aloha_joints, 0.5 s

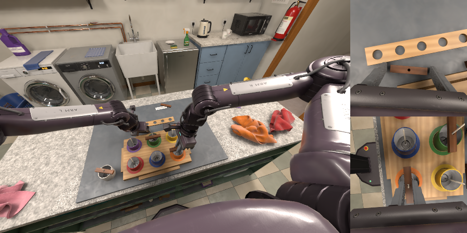R joints 109 48 -116 126 -59 7 -104, 386 -108 98, 1 26 -97, 100 1 1, 15. L joints 101 22 -124 92 -45 -11 -37, 585 65 28, 41 -12 -91, -27 -96 0, 93. Torso joints 748. Base. Camera 133 -22 598, 65 -18 -73, -26 -96 0
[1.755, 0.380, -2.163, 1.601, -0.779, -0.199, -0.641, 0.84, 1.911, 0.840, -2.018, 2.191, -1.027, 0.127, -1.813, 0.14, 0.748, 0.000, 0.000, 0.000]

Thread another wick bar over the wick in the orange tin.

[1.755, 0.379, -2.163, 1.598, -0.779, -0.197, -0.642, 0.84, 1.868, 0.829, -2.039, 2.171, -0.998, 0.085, -1.836, 0.00, 0.748, 0.000, 0.000, 0.000]
